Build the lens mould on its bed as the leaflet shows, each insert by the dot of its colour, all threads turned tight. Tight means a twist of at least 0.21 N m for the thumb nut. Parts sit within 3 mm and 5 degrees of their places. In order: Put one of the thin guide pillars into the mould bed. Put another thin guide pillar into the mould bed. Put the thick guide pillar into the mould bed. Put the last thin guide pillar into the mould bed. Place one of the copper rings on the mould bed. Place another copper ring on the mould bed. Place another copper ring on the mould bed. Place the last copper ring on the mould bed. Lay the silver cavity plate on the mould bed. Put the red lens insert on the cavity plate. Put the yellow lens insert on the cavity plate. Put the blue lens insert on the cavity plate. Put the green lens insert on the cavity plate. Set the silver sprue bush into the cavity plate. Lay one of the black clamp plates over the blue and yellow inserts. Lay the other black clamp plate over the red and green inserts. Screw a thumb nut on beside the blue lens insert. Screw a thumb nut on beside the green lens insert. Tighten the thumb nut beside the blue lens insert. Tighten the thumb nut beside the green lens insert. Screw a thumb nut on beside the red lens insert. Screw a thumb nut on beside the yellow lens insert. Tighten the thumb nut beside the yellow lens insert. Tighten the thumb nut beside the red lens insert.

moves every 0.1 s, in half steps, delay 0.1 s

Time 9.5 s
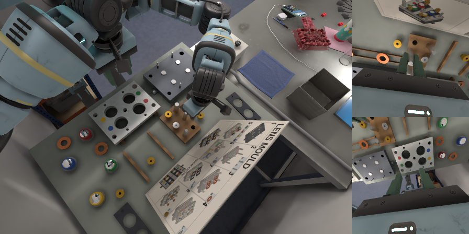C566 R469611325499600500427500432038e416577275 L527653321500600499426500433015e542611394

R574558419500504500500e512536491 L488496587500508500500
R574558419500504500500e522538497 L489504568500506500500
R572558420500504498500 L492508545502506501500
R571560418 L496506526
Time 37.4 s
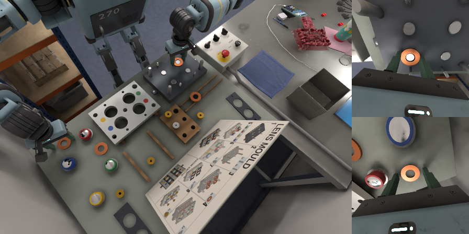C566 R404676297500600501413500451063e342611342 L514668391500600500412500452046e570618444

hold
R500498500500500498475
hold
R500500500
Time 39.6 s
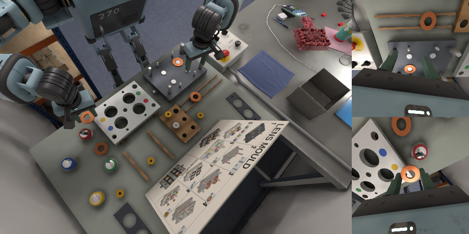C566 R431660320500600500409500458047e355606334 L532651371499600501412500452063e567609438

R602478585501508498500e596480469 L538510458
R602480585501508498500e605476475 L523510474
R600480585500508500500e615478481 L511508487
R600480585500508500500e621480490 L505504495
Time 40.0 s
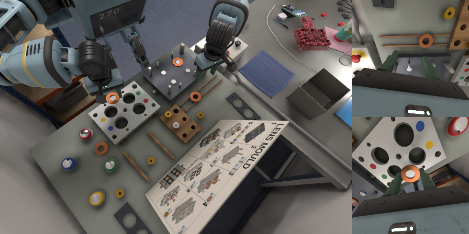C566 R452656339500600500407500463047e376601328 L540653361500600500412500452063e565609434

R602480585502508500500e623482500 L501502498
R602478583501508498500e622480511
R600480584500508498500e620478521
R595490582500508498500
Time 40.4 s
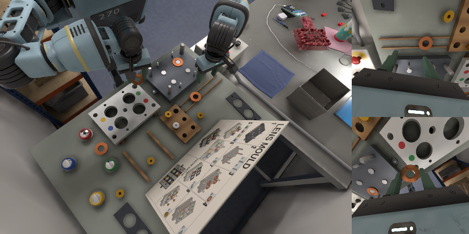C566 R474651357500600500405500469047e403597328 L541653360500600500412500452063e564609433

R592504577500508500500
R574528563500506500500
R551548542500504498500
R525560521
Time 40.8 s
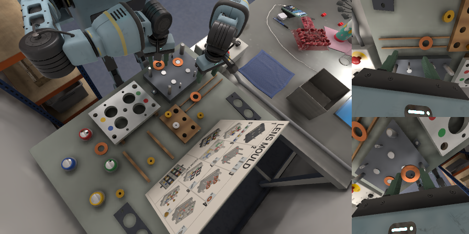C566 R494652374499600500403499474047e427596335 L541653360500600500412500452063e564609433

R510558506
R502544500
R500526498
R498510500
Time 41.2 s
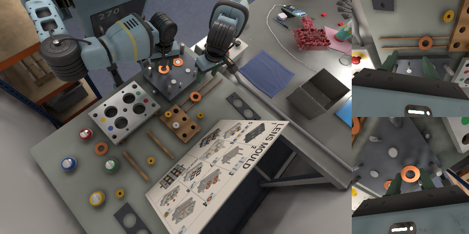C566 R497664377500600500403500475047e432603337 L541653360500600500412500452063e564609433

R500504500
R500500498
hold
hold
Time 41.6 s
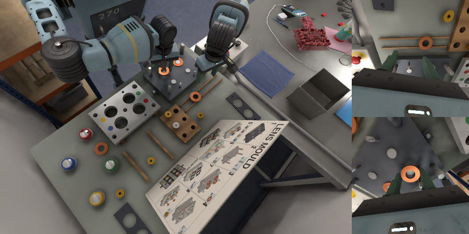C566 R497666377501600500403501475047e432604336 L541653360500600500412500452063e564609433

hold
R500508500502500501500
R500516500
R500518498
R500514500
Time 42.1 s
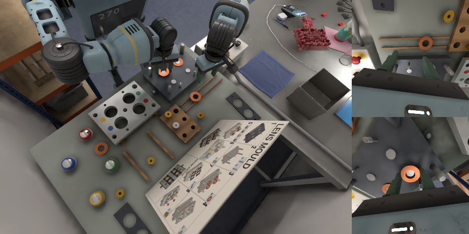C566 R497668377500600501403500475047e431605336 L541653360500600500412500452063e564609433

R500508500
Re500494500
hold
hold
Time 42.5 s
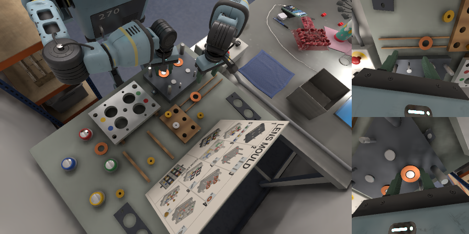C566 R497669377500600501403500475047e432605336 L541653360500600500412500452063e564609433

R500502500500500500511
hold
hold
R500500500
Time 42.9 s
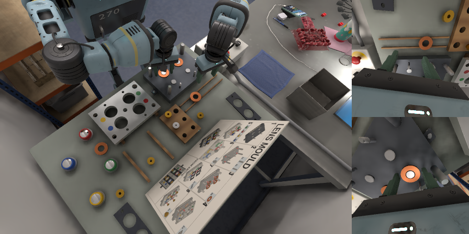C566 R497669377500600501403500475058e432605336 L541653360500600500412500452063e564609433

R500498500 L500502498
R500484500 L491506488
R500466500 L481512474
R497442497 L469518456
R491424488500502500505 L463524447
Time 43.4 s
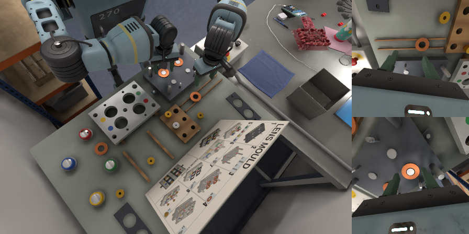C566 R497664377500600501403500475058e431603336 L538655356500600500412500452063e563610431

R479432472 L472530457
R466454452500504500500 L484532475
R450482427500508500500 L494524491
R438502410500508500500e413502469 L500512498
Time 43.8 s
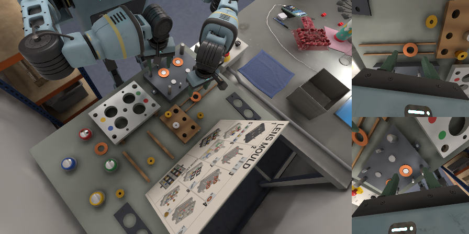C566 R492652369500600501403501478063e425597334 L533661349500600500412500452063e556613422

R429514398500508500500e403510471 L500506500
R426514394500510500500e402514478
R426516394500510502500e406512485
R428514394500510500500
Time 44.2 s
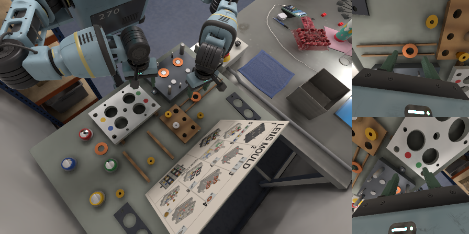C566 R476654346501600501401501485063e404599327 L533662348500600500412500452063e555614422

R426516394498510500500
R426516396498510500500
R428516394499510502500
R428516394500510502500
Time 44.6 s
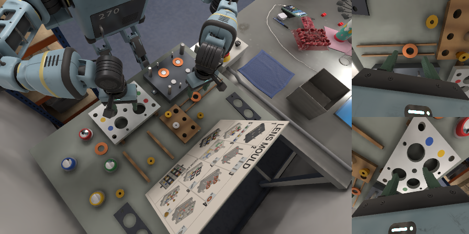C566 R460658323501600501400501492063e385602326 L533662349500600500412500452063e555614423

R426514396500510500500e450504507
R429514398498508500500
R438512412498508500500
R451512431498506500500
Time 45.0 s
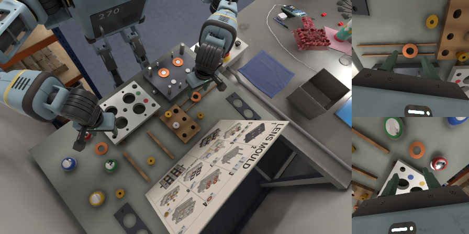C566 R445661300500600501400500499063e374604328 L533662349500600500412500452063e555614423

R469518454498504500500
R486522477
R496520491
R500512498
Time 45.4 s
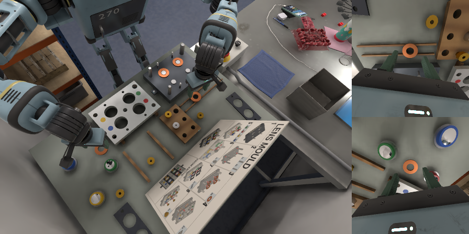C566 R439665292500600500400500501063e371606328 L533662349500600500412500452063e555614423

R500506500
hold
hold
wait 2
R500508502 L500508500
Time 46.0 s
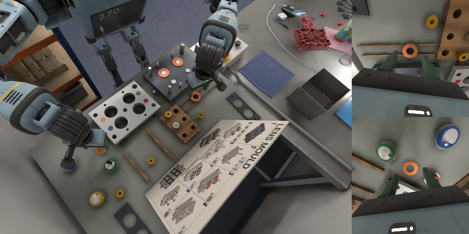C566 R439666292500600500400500501063e372607328 L533662349500600500412500452063e555614422

R501520504 L500520500
R500536502 L500534500
R500544502500502500500 L500542502e500516500
R500540502 L500538502e500512500
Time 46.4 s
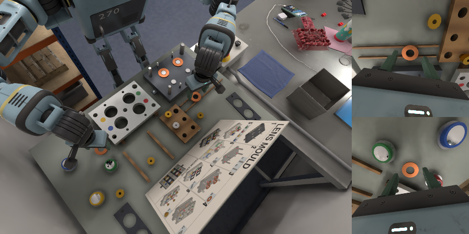C566 R439672292500600500400500502063e372609328 L533668349500600500412500452063e555616423

R500530500 L500528500
R500516500 L500516500
hold
hold
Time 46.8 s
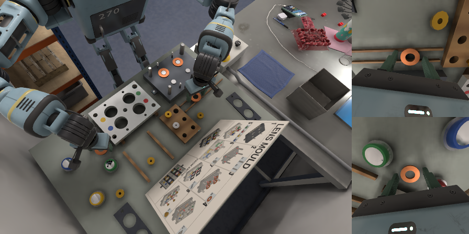C566 R439677292500600500400500502063e372611328 L533673349500600500412500452063e555618423

R500500500500500500475 L500500500500500500474
hold
hold
hold
hold
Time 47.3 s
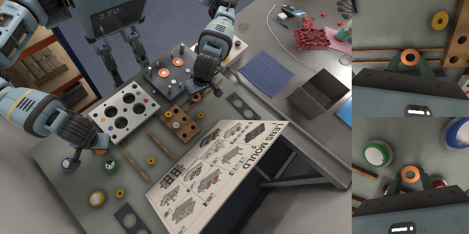C566 R439677292500600500400500502045e372611328 L533673349500600500412500452047e555618423

hold
R500500500500500498493
hold
R500500500500500500500
hold
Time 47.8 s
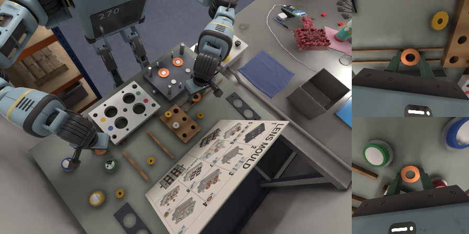C566 R439677292501600500400501502045e371611328 L533673349500600500412500452047e555618423

hold
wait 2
R500484502 L500488500
R503466503 L504472501500502500500
R513444513500498500500 L520454506500510500500
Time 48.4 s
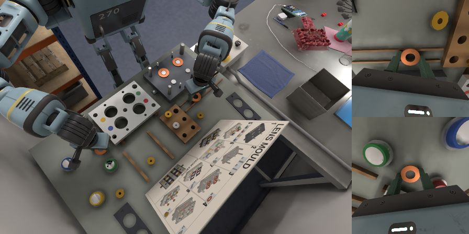C566 R439676292500600500400500502045e372611328 L533672349500600500412500452047e555618423

R527434529500496500500e512468497 L537444510500520500500
R549440550500494500500 L548440511500526500500
R566454571500494500500 L548444513500526500500
R579466582500492500500 L540454511502522500500
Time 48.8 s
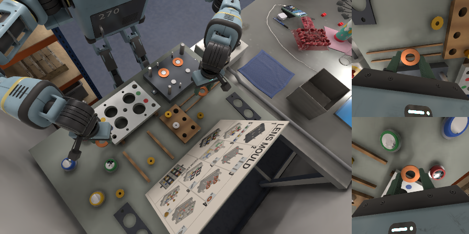C566 R445663299500600500400500500045e374605328 L540661350500600500407500463047e558613426

R584474587502490500500 L526470506502516500500
R589476590502490500500e570484494 L515484503500508500500
R587478591500490500500e580476498 L509492502
R586478589500490500500 L504496501500502500500
